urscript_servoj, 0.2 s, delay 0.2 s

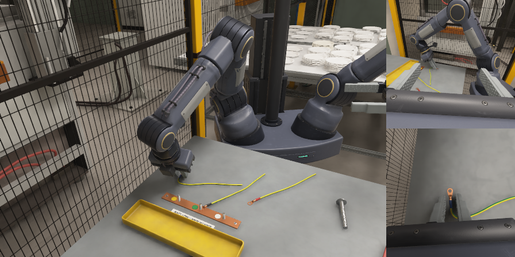R joints -15 42 -65 89 14 85 -22, 353 -390 15, -44 20 -87, 41 91 0, 18. L joints 17 30 27 89 51 90 69, 416 39 251, -37 -93 -7, -93 37 -1, 110. Torso joints 416. Camera 1031 -369 543, -87 3 -49, 6 100 -5
servoj([-0.2701, 0.7295, -1.1381, 1.5550, 0.2369, 1.4876, -0.3761]) # right
rq_move(212) # right
servoj([0.3051, 0.5230, 0.4666, 1.5572, 0.8828, 1.5629, 1.2098]) # left
rq_move(0) # left
set_torso([0.416])

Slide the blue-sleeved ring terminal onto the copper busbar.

servoj([-0.2666, 0.7325, -1.1357, 1.5547, 0.2380, 1.4851, -0.3768]) # right
rq_move(254) # right
